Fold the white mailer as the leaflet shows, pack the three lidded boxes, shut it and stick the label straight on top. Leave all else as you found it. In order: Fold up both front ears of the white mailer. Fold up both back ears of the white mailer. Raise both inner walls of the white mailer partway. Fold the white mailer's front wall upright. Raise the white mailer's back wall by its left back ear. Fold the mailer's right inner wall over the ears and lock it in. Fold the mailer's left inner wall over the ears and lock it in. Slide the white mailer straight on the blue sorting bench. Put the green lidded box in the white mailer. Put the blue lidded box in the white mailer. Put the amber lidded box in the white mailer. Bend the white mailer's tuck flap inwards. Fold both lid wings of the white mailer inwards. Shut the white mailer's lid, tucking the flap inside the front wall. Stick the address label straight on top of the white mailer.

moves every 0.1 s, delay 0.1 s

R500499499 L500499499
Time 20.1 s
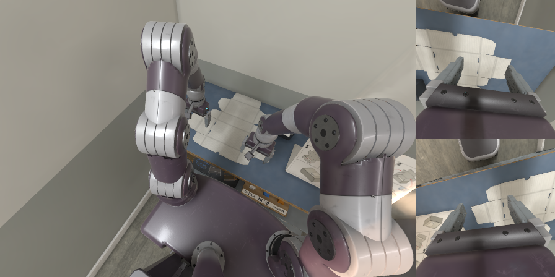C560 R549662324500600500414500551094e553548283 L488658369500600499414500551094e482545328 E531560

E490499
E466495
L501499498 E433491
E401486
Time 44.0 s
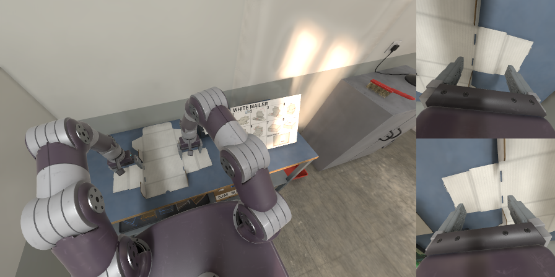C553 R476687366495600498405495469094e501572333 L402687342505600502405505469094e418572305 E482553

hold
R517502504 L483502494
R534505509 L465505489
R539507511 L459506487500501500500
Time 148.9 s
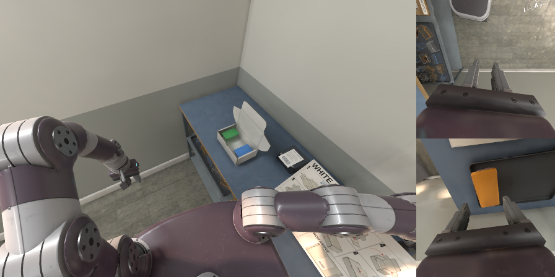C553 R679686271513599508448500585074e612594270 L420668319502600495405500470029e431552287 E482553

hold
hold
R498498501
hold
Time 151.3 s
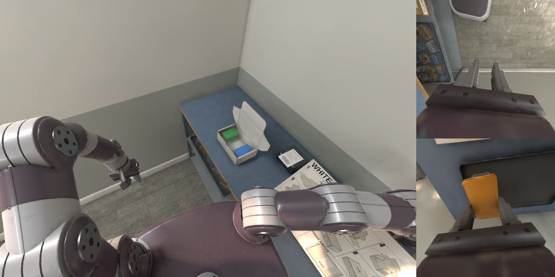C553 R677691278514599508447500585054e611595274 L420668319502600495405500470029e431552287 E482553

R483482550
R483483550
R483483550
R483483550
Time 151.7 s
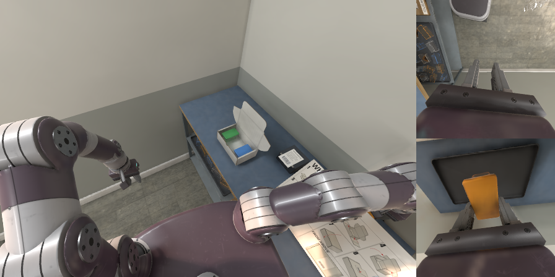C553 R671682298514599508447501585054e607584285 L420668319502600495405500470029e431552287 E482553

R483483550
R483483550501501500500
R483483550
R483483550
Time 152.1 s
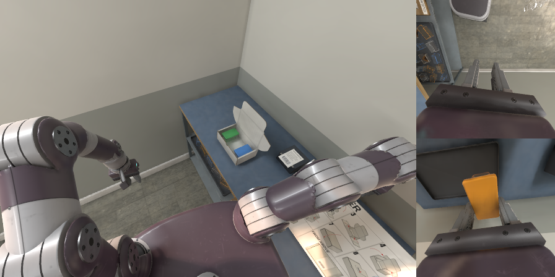C553 R664676319514599508447501585054e602578297 L420668319502600495405500470029e431552287 E482553

R483483549500501501500
R483484548
R481484548
R477484544501500500500
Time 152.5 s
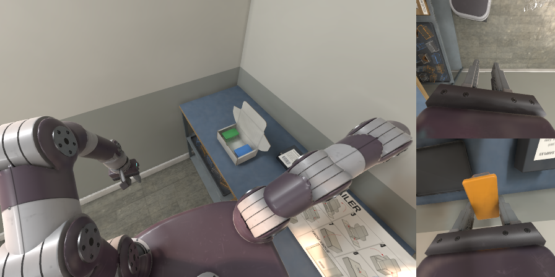C553 R656669341513599507449501586054e597575309 L420668319502600495405500470029e431552287 E482553

R466487530
R454490514501501500500
R448492502
R445493495
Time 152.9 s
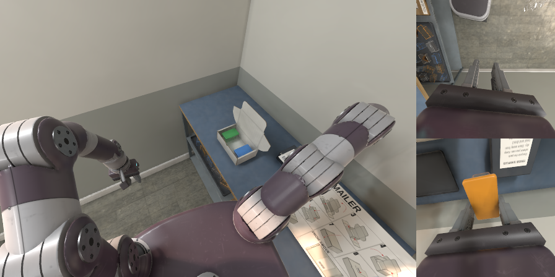C553 R642664354514599508449500586054e587568315 L420668319502600495405500470029e431552286 E482553

R445495493
R445496493499501501500
R445496494
R445495494
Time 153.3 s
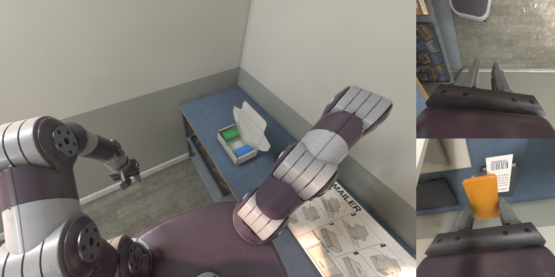C553 R619662353515599508450501587054e574557313 L420668319502600495405500470029e431552287 E482553

R445495493
R445495493500501502500
R444495493e472484495 Le500500499
R445496493
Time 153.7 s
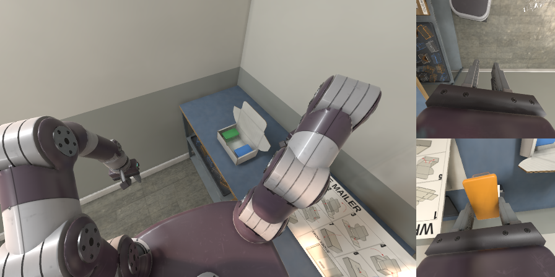C553 R595660351515599508451501587054e561549310 L420668319502600495405500470029e432552286 E482553

R445496494500501501500
R446496496
R449499503
R453503514
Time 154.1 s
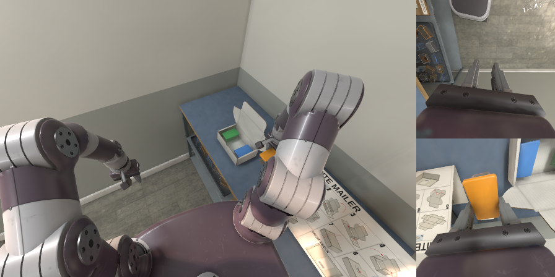C553 R572659349515599507452501588054e548545308 L420669319502600495405500470029e432553286 E482553

R464509529500501501500
R477514542
R483517549
R484517550
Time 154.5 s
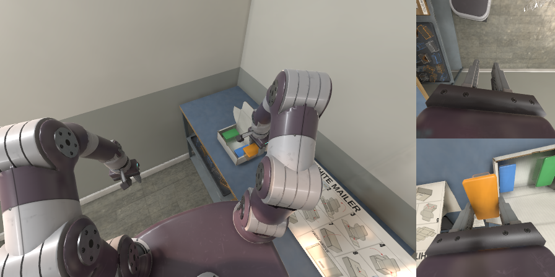C553 R557662361515599506453502588054e542549317 L420669319502600495405500470029e432553287 E482553

R484516549502501501500
R484516549
R484516548
R485515546
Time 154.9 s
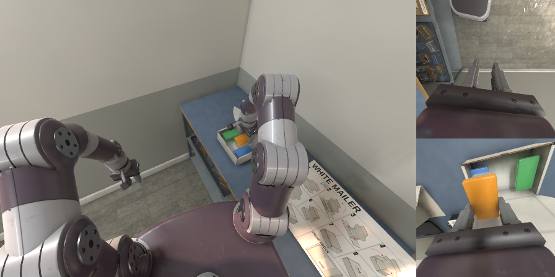C553 R549670382514599506454501589054e539561332 L420669319502600495405500470029e432553286 E482553

R491509528
hold
R501499499
hold
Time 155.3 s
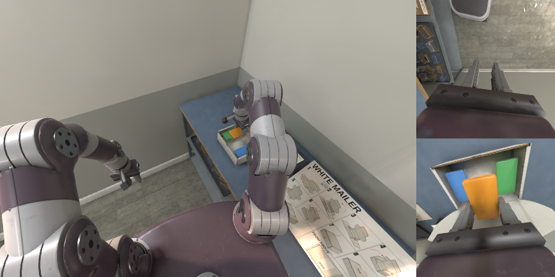C553 R545674394514599507454500589054e537569339 L420669318502600495405500470029e432553285 E482553

hold
hold
R500500500
hold
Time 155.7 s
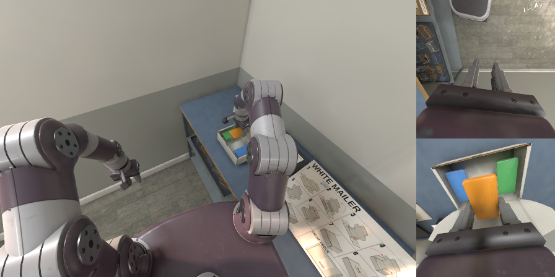C553 R545674395514599507454500589054e537569340 L420669319502600495405500470029e432553286 E482553

R501499499
hold
hold
hold
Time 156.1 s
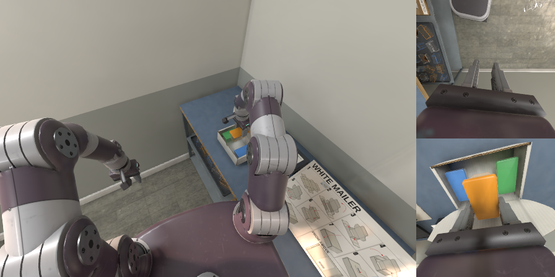C553 R546674395514599507454500589054e537570340 L420669319502600495405500470029e432553286 E482553

R500519498
R500539497
R500544498
R500537499
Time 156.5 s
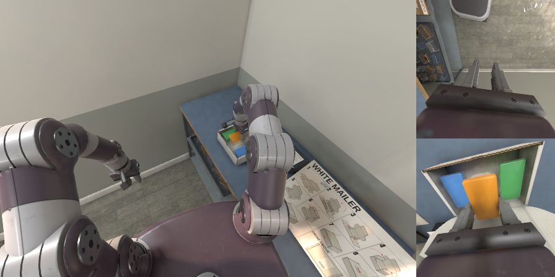C553 R546687394514599507454500589054e537578344 L420669319502600495405500470029e432553286 E482553

R500529498
R499520498
R499512498
R500507499
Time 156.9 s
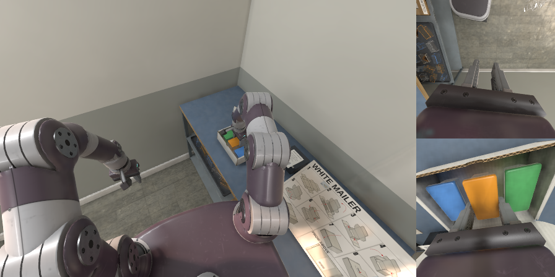C553 R545697394514599507454500589054e537585346 L420669319502600495405500470029e432553286 E482553

R500503499
R500501499500500500510
R500499499500500500505
R500498499
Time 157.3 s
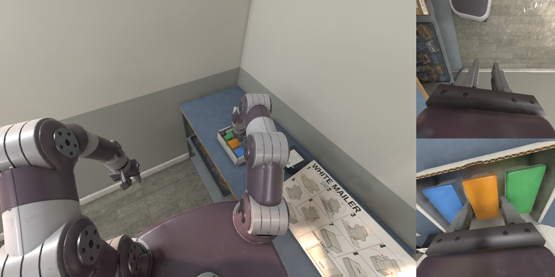C553 R546699394514599507454500589064e537587347 L420669319502600495405500470029e432553286 E482553

hold
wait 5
R499498498
hold
hold
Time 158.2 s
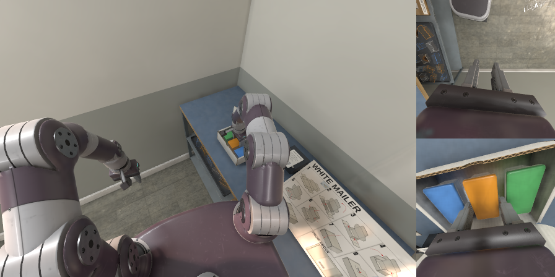C553 R545698394514599507454500589059e537586347 L420669319502600495405500470029e432553286 E482553

hold
R500497499 L500497499
R500491499e500493501 L500492499e500493501
R500483499e500485501 L500484499e500485502
R500477499e500478502 L500477499e499477503
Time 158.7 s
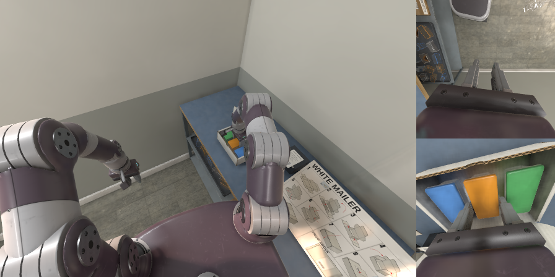C553 R545698394514599507454500589059e537585347 L420668319502600495405500470029e432551285 E482553

R500473498e500475501 L500473498e500475500
R500471499e500473499 L500471499e501475498
R500472499e500475500 L500473499e500476499
R500475499e500478500 L500476499e500478501
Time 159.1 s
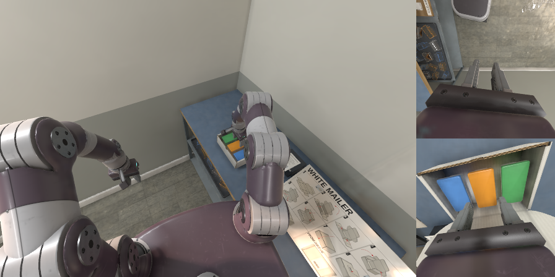C553 R545696394514599507454500589059e537584347 L420667319502600495405500470029e432551285 E482553

R500478499e500480501 L499479499e499480501
R500480499e500481501 L499481499e499481502
R500484499e500485502 L500484498e499483504
R500491499e500492502 L500491498e499489504
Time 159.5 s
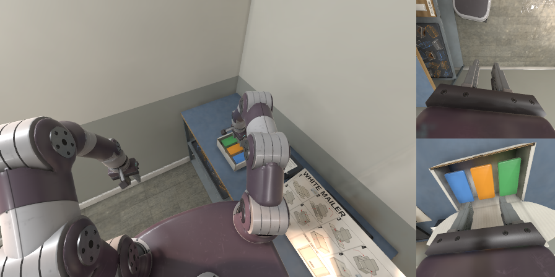C553 R545696394514599507454500589059e537584347 L420667319502600495405500470029e432551285 E482553

hold
hold
L500499499
hold
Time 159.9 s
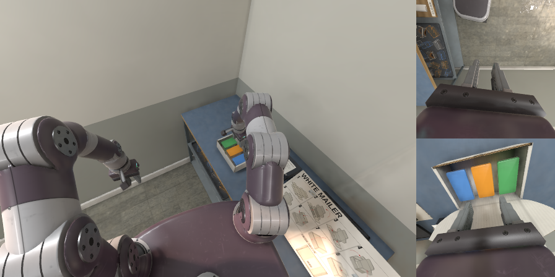C553 R546698394514599507454500589059e537585347 L420668319502600495405500470029e432552286 E482553

R499498498500499500497
R492496492499495501500
R481494483497489502497
R474492477496486502500
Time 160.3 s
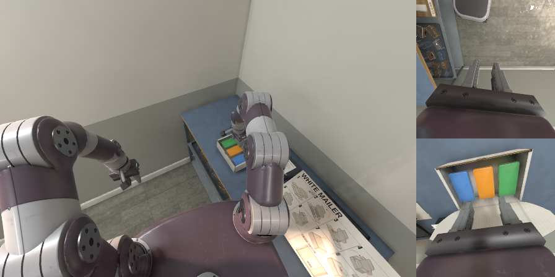C553 R543697392513599507449501586054e537584347 L420668319502600495405500470029e432552286 E482553

R472491475496485502496
R472491475495484503500
R473491475495485503497
R473492476495485503500
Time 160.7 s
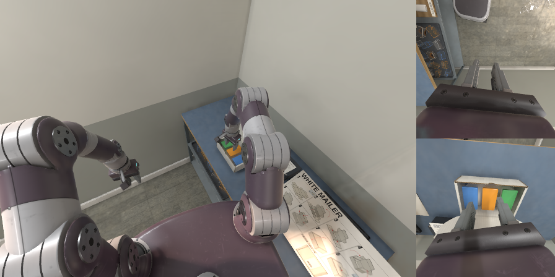C553 R531693382508600503431503572047e531578343 L420668319502600495405500470029e432552286 E482553

R473492476495484503497
R473491476496484503500
R473491475496485503496
R473491475495485503500
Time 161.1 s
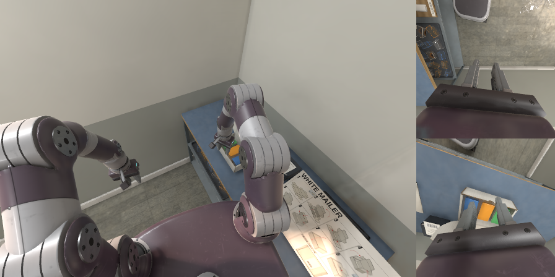C553 R519690370504600498414505552040e523571338 L420668319502600495405500470029e432552286 E482553

R473492475495485503500
R481494483496489502500
R492497492
hold
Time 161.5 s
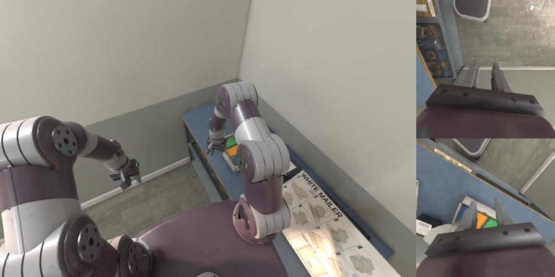C553 R511687364503600494407505537040e519569336 L420668319502600495405500470029e432552286 E482553

hold
hold
hold
hold
B501502495
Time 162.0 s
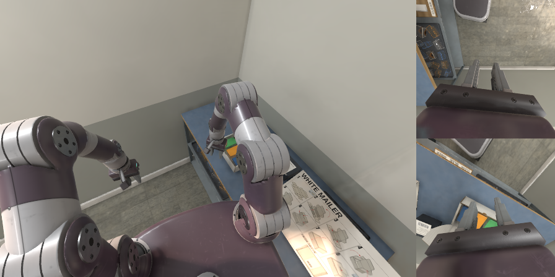C553 R511687364502600493407505537040e519569335 L420668319502600495405500470029e432552286 E482553

B503504488
B505507481
B507510474
B510513466
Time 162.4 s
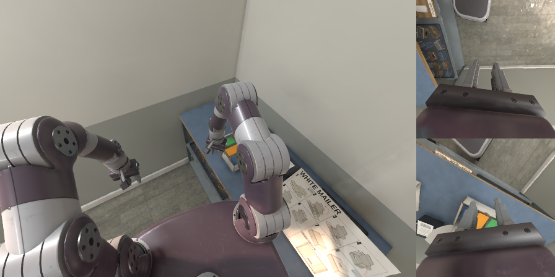C553 R510687364502600493407505537040e519569336 L420668319502600495405500470029e431552287 E482553

B512515460
B513517453
B515519447
B517521441
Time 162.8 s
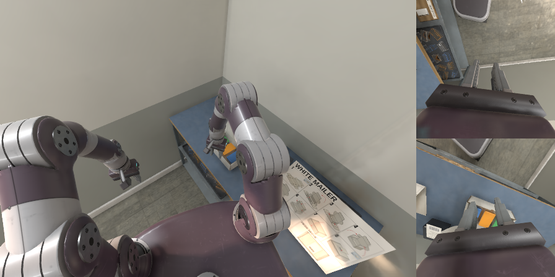C553 R511687364502600493407505537040e519569336 L420668319502600495405500470029e432552286 E482553

B518523436
B519524433
B521526427
B522527424
